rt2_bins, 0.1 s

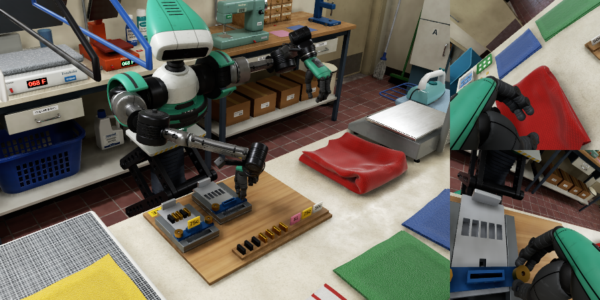R 541 -108 63, -1 -2 -100, -82 57 0, 17, tips 15 32 124, 24 62 125, 6 65 125, -9 40 63, -20 39 57. L 482 304 264, 1 0 -100, -100 0 -1, 24, tips 15 -28 124, 24 -66 125, 7 -66 125, -10 -40 66, -22 -39 60. Base. Camera 1347 -924 870, -64 59 -49, 67 74 2

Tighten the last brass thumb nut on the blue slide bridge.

0 128 128 128 127 128 87 250 128 129 128 128 127 127 128 127 128 128 128 127 128 128 128 128 128 128 128 128 128 192 128 128 128 128 128 128 128 128 128 128 128 128 128 128 128 128 128 128
